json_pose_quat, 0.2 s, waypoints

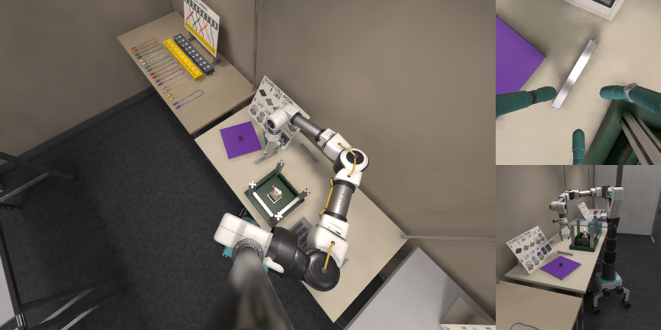R 525 95 1015, -1 -1 -100, -60 -80 1, 59, tips 0 -36 199, 31 18 200, -31 18 199. Base. Head 24 69. Camera 30 19 1994, 33 15 -93, 40 -92 0
{"arm": {"position": [0.525, 0.095, 1.015], "rotation": [0.005, 0.948, -0.319, -0.005], "gripper": 0.059, "thumb": [0.000, -0.036, 0.199], "index": [0.031, 0.018, 0.200], "middle": [-0.031, 0.018, 0.199]}, "base": [0.000, 0.000, 0.000], "head": [0.415, 1.200]}

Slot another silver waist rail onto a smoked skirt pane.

{"arm": {"position": [0.531, 0.100, 0.946], "rotation": [0.001, 0.945, -0.326, -0.003]}}
